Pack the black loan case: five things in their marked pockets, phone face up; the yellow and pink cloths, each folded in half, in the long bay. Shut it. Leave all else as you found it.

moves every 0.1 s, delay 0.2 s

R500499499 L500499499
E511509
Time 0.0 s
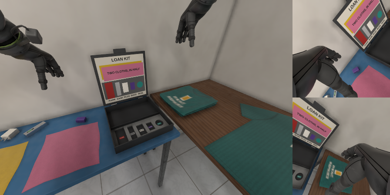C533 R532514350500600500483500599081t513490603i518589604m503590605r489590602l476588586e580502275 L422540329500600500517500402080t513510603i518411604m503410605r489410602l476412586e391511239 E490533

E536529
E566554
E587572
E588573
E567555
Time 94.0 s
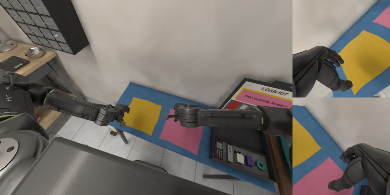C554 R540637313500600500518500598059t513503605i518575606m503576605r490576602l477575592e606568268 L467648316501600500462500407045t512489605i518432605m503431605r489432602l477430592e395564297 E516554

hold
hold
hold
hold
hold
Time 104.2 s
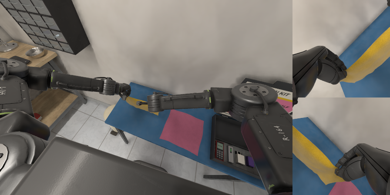C554 R511639329500600501527499596000t513533603i518546605m503545605r490540603l476541592e574569287 L469639347501600502454502411000t512465602i517454604m503452604r489456602l477455592e397557301 E516554

hold
hold
B500498498
B501491489
B502479474
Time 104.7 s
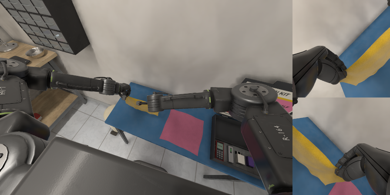C554 R511639329500600501527499596000t513533603i518546605m503545605r490540603l476541592e574569287 L468639347501600502454502411000t512465602i517454604m503452604r489456602l477455592e397557301 E516554

R505500498 B503465458
B504454445
B504447437
B504444432
B504444432
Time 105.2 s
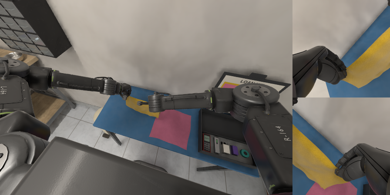C555 R513639329500600501527499596000t513533603i518546605m503545605r490540603l476541592e577569286 L470639346501600502454502411000t512465602i517454604m503452604r489456602l477455592e400557301 E516554

B503448437
B503455446
B503465458
B502478473
hold
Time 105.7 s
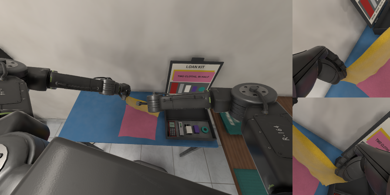C554 R511639329500600501527499596000t513533603i518546605m503545605r490540603l476541592e573569287 L468639346500600502454502411000t512465602i517454604m503452604r489456602l477455592e395557300 E516554

hold
hold
hold
R504499499501500500500
hold
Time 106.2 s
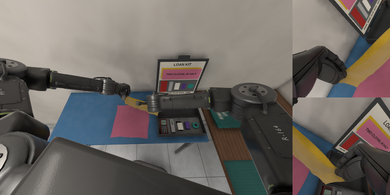C554 R511639329500600501527499596000t513533603i518546605m503545605r490540603l476541592e575569287 L468639347501600502454502411000t512465602i517454604m503452604r489456602l477455592e397557300 E516554

hold
hold
hold
hold
hold
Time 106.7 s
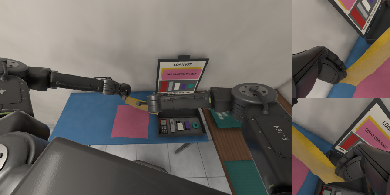C554 R511639329500600502527498596000t513533603i518546605m503545605r490540603l476541592e573569287 L468639347501600502454502411000t512465602i517454604m503452604r489456602l477455592e396557301 E516554

hold
hold
hold
hold
hold
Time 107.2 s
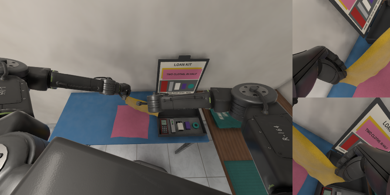C554 R511639329500600502527498596000t513533603i518546605m503545605r490540603l476541592e574569287 L468639347501600502454502411000t512465602i517454604m503452604r489456602l477455592e397557301 E516554

hold
hold
hold
hold
hold
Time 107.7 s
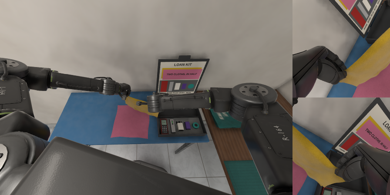C554 R511639329500600502527498596000t513533603i518546605m503545605r490540603l476541592e574569287 L468639347501600502454502411000t512465602i517454604m503452604r489456602l477455592e397557301 E516554

R509499503502499500500 L509499501502498500500
R520499509503497500500 L519499503503497499500
R537499517506494500500 L534499507506494499500
R550500524508492500500 L547500510508492498500
R561500529510490499500e542489481 L558499513510490497500e547518530
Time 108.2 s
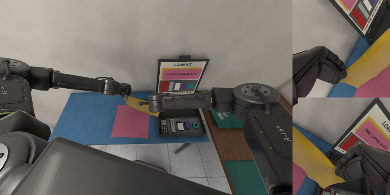C554 R515639331500600504525496597000t513533603i518546605m503545605r490540603l476541592e579568286 L472639348501600504456504410000t512465602i517454604m503452604r489456602l477455592e401559304 E516554

R567500532511489499500e543489478 L563499514511489497500
R569499533511488499500e541491476 L566499515511489496500
R570499533512488499500e537496475 L566499514511488496500
R570499534512488499500e533497475 L567499514512488496500
R570500534512489499500 L567499515512488497500
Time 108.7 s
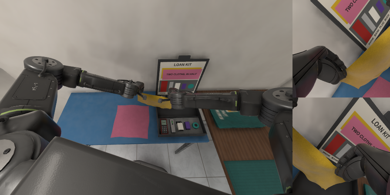C555 R537639343500599516512484598000t513533603i518546605m503545605r490540603l476541592e592565278 L492639353503599516468516406000t512465602i517454604m503452604r489456602l477455592e416565313 E516554

R570500534512489499500 L566500515512489497500
R568501533512489500500 L564502515512489497500e573522500
R559508530512490499500 L555509513512490497500e567522494
R547518526511492500500 L543518512512492497500e558525488
R530530520511495500500 L528528511511495498500e546527484
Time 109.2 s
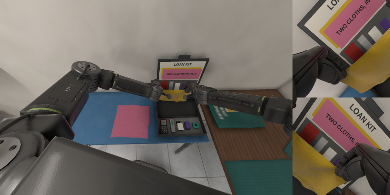C555 R565639359497595532496468595000t513533603i518546605m503545605r490540603l476541592e603566269 L519639361503595531485531406000t512465602i517454604m503452604r489456602l477455592e444574318 E516554

R516538513510498500500 L515536509510497498500e535529482
R507541501508500500500 L505538501508499499500e525527483
R503539490506501500500 L501536492507500499500
R502533479 L499530482
R501528472 L499527474
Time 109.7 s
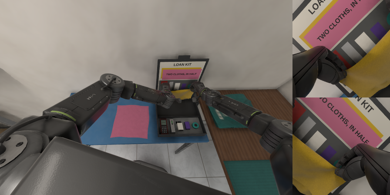C555 R577650368494589545488455588000t513533603i518546605m503545605r490540603l476541592e599586263 L531651366503589545493545411000t512465602i517454604m503452604r489456602l477455592e463585312 E516554

R500526469 L499526469
R500527468 L499527468
R499529469 L500529469
R499529470 L500530469e510518483
R499529471 L499529471
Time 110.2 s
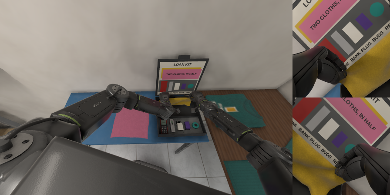C554 R578663358494588547489452587000t513533603i518546605m503545605r490540603l476541592e596601252 L532663357503588548493548413000t512465602i517454604m503452604r489456602l477455592e466594307 E516554

R500527473 L499527473
R500525475 L499524476e505521480
R500522477 L499523477
R499520480 L500520480
R500517482 L499517483
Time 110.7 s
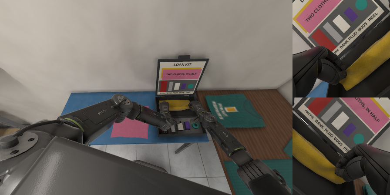C554 R579675346494588548489452587000t513533603i518546605m503545605r490540603l476541592e589613240 L532675345503588548493548413000t512465602i517454604m503452604r489456602l477455592e469602300 E516554

R499511488 L499511488e502510489
R499505493 Le500507493
hold
hold
hold
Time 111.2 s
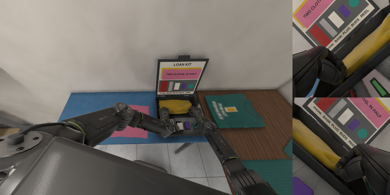C554 R579682340494588548489452587000t513533603i518545605m503545605r490540603l476541592e583618235 L532682339503588548493548413000t512465602i517454604m503452604r489456602l477455592e470607294 E516554

hold
hold
R498498500
R498498501 L498499500
hold
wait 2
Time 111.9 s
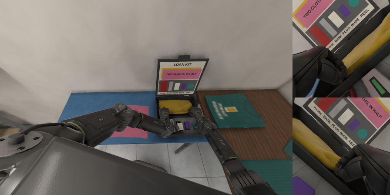C554 R579682340494588548489452587000t513533603i518545605m503545605r490540603l476541592e583618235 L532682339503588548493548413000t512465602i517454604m503452604r489456602l477455592e469607294 E516554

hold
R498499497 L499499497
R498498494 L499499494
R498498492 L498499492e495505496
R498498491 L498498492e494506495
L498498494e495505496
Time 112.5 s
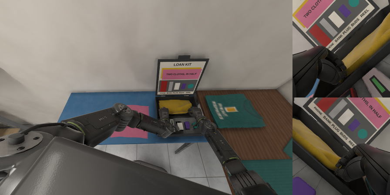C554 R578681340494588548489452587000t513533603i518545605m503545605r490540603l476541592e584618234 L532681338503588548493548413000t512465602i517454604m503452604r489456602l477455592e469607294 E516554

hold
R499499498 L499500498
hold
hold
R499499499 L499499500
R499498501t500502499i500498499m501501499r500504500l499504501 Lt501501500i501500500m500498500r500497501l500497500e499503498
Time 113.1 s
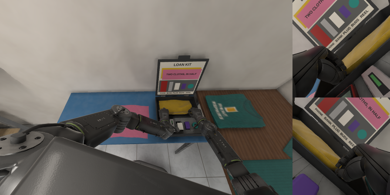C554 R578681338494588548489452587000t513534603i518546605m503545605r490540603l476541592e585618232 L532681337503588548493548413000t512465602i517454604m503452604r489456602l477455592e468609293 E516554

R499498502t500494501i500505500m500507500r499512501l499510501 L500498502t501508502i501494501m500494501r500492501l500493500
R499496503t499489501i500510500m500510500r500514500l500516500 L500497503t501512502i500490501m500492501r501491500l500490500e497504497
R499494503t499488501i500511500m500510500r500510500l501514500 L500495503t500513502i500490501m500493501e496503498
R499491502t500490501m500506500r501507499l501508499 L499492501t500512502r500493500l500493500e493503499
R499485499t500491501i500503500l501504500 L499486498t500511501i500498500e489503500
R499478497 L499479496t500509501l500497500e485503501
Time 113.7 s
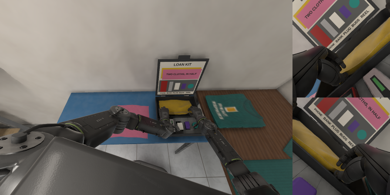C554 R578680339494588548489452587014t513527604i518554605m503554605r489553603l476555592e586618233 L532680338503588548493548412014t513472604i518446605m503445605r490448602l477446592e466610292 E516554

R499469495t500499500l500501500 L499470495t500503500e481504500
R500462495t500502500 L499462495t500498500e478507497
R500458495 L499457497t500496500e477512489
R500459496t500502500 L498457499e479515483
R499470496 L497468500e486513485
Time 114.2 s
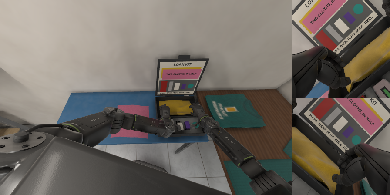C554 R578671339494588548489452587024t513520605i518557605m503557605r490557602l477559592e598609233 L532671336503588547493548412025t512482605i518444605m503443605r489443603l477442592e460611293 E516554

R499483498 Le493507490
hold
hold
L499499500
hold
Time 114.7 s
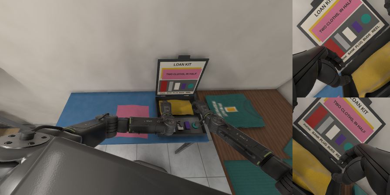C554 R578660338494588548489452587022t513522605i518557605m503557605r490557602l477559592e608599234 L532660336503588548493548412022t513478605i518444605m503443605r489443603l477441592e454616288 E516554

R493499498499500500500t500495500i500506500m500506500r500506500l500506500 L494499499499500500500t500505500i500494500m500495500r500494500l500494500
R484499497498501500500t500489500i500511500m500511500r500510500l501509500 L485499498498500500500t500511500i500489500m500489500r500490500l500489500e485505494
R470499496495501500500r500510500e501492516 L470500497495501500500i500489500r500490500e470510486
R454499494493501499500r500507500l500506500e498492523 L454501495493501500500m500493500e455513477
R441500492490501499500e493494529 L440501494491501501500l500498500e445513468
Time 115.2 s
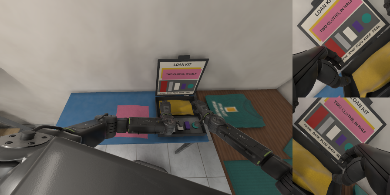C554 R576660337494588547489453588031t513518605i518562605m503562605r490561602l477564592e607599235 L530660336503588547493547412031t512482605i518439605m503439605r489438603l477436592e452616287 E516554

R431500490489501499500i500501500e486499532 L431501494490501501500e440511461
R426500489488501499500 L426501494489502501500e436501467
R424500488487501499500 L424501494489502501500e433489478
R424500489487501498500 L424500493488502502500e432478489
R424501489487501498500 L424501493488502502500e433469494
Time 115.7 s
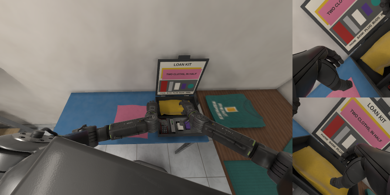C554 R554660334496593536491464593044t513511605i518568605m503568605r490568602l477570592e604597246 L507661334503594534491535407044t513489605i518432605m503432605r489432603l476430592e431620275 E516554

R424500489487502498500 L424501493488501502500e435462496
R424500489487502499500 L425501492488501502500
R425501489487502499500 L426501492488501501500
R426502489488501499500 L427503492488502501500
R434508490489501499500e442509521 L434509493489502501500
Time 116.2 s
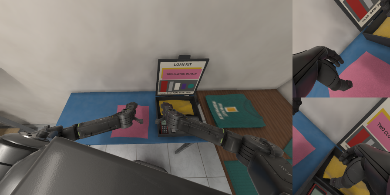C554 R523661330498598518493482598045t513511605i518568605m503568605r490568602l477570592e588603260 L476661330502598518488518402045t513489605i518432605m503432605r489432603l476430592e403608271 E516554

R447516491491501499500e449507514 L447517495491501501500
R463526493494501500500 L463526496493500501500
R478533495 L478533497
R489534497498500500500 L489534497498500501500
R496531498 L496531498
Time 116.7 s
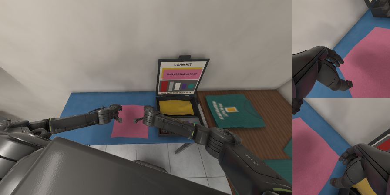C554 R498666326500600503495497600045t513511605i518568605m503568605r490568602l477570592e566607267 L452667328502600504486504401045t513489605i518432605m503432605r489432603l476430592e388591269 E516554

R499522499 L498523498
R500513499
hold
L501501499
hold
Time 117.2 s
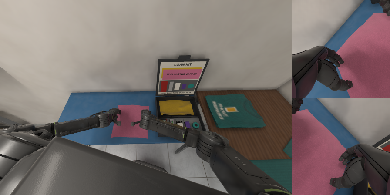C554 R495678325500600501495499600045t513511605i518568605m503568605r490568602l477570592e559610265 L448678327501600502486502401045t513489605i518432605m503432605r489432603l476430592e390596267 E516554

hold
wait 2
R502500498 L501499499
L502499499
hold
hold
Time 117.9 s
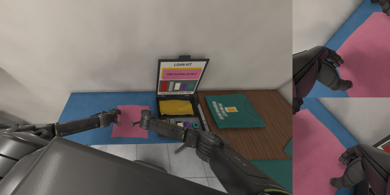C554 R495678325500600501495499600045t513511605i518568605m503568605r490568602l477570592e559610265 L448679327501600502486502401045t513489605i518432605m503432605r489432603l476430592e391596267 E516554

hold
hold
R501508499501500501500 L500507498
R501516499 L500514498499501501500
R501519499 L500517498
R501516499 L501515499
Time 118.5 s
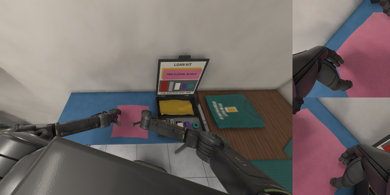C554 R495680325500600501495499600045t513511605i518568605m503568605r490568602l477570592e558611264 L449680327501600502486502401045t513489605i518432605m503432605r489432603l476430592e392598267 E516554

R501511499 L501511499500500500500e505505502
R500507499 L501507499
R500504499 L501503499
L500502499
hold
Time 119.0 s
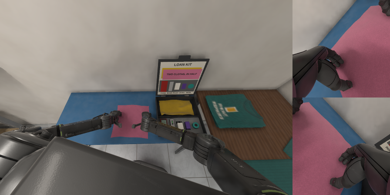C554 R495685325499600502495498600045t512511605i518568605m503568605r490568602l477570592e556612263 L449685327500600501485501401045t512490605i518432605m503432605r489432603l476430592e393600267 E516554

R501502499
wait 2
Rt501506500i500494500m500495500r500494500l500496500 Lt501494500i500506500m500505500r500506500l500505500
Rt501511500i500489500m500489500r500489500l500490500 Lt501488500i500511500m500511500r500512500l500511500
Rt501512500i500488500m500488500r500488500l500489500 Lt501487500i500512500m500512500r500512499l500511500
Rt501502500i500489500m500488500r500489500l500490500 Lt501499500i500512500m500512500l501511500
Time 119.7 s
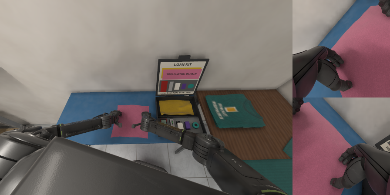C554 R495685326499600501495499600044t512511604i518567605m503567605r490567602l477569592e556612264 L448685328500600501485501401044t512490605i518433605m503432605r489433603l476431592e393600268 E516554

Rt501506499i500498499m500501500r500495500 Lt501495499i500501500m500501500l501504500
Rt502512498i500497499m500500499r500496500l500495500 Lt501489498i500503499m500501499r500504500l500505500
Rt501507500i500498500m500497500 Lt501483497i500504498m500501499
Rt501505500i500498500m500497500r500495500l500495500
Rt502510499i500496500m500496500
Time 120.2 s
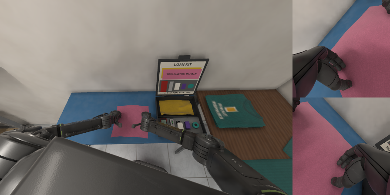C554 R495685326499600501495499600030t511513605i518555605m503557605r490554602l477556592e556612264 L448685328500600500485500401031t512488605i518445605m503444605r489445602l477444592e393600268 E516554

Rt501503500i500499500m500498500r499500500l500500499 Lt501490498i500502500m500502500r500502500l500501500
Rt501509499i500499500m500499500r500498500l500498500 Li500502500m500502500r500502500l500502500
Rt501504499r500503500l500503500 L501501499r500503500
Rt501510499i500499500r500497500l500497500 L500502499t500497500i500502500m500502500l500503500
Rt502515498i500496499m500498499r500497500 Li500502500r500502500
